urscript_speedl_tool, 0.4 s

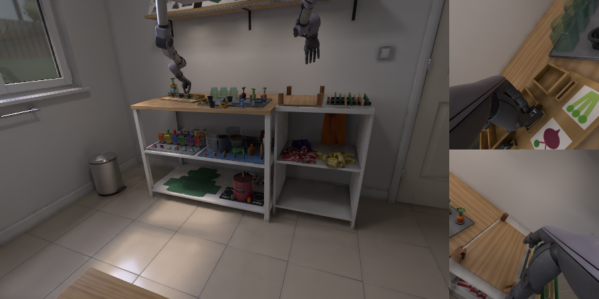R 488 76 1516, 0 100 0, 39 0 92, 96, tips 15 -12 123, 26 105 124, 5 106 125, -16 106 122, -40 102 103. L -326 284 1985, -12 99 -1, -72 -10 -69, 0, tips 15 -40 124, 21 -54 126, 5 -54 125, -12 -43 56, -28 -39 51. Base. Camera 1206, -2 37 93, 100 6 0

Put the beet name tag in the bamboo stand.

speedl(in_tool([0.000, 0.000, 0.000, 0.00, 0.00, 0.00]), a=5) # right
rq_move(0) # right
set_thumb([0.000, 0.000, 0.000]) # right
set_index([0.000, 0.000, 0.000]) # right
set_middle([0.000, 0.000, 0.000]) # right
set_ring([0.000, 0.000, 0.000]) # right
set_little([0.000, 0.000, 0.000]) # right
speedl(in_tool([-0.006, 0.012, 0.007, 0.25, 0.14, -0.02]), a=5) # left
rq_move(255) # left
set_thumb([0.000, 0.000, 0.000]) # left
set_index([0.000, 0.000, 0.000]) # left
set_middle([0.000, 0.000, 0.000]) # left
set_ring([0.000, 0.000, 0.000]) # left
set_little([0.000, 0.000, 0.000]) # left
set_base([0.000, 0.000, 0.000])
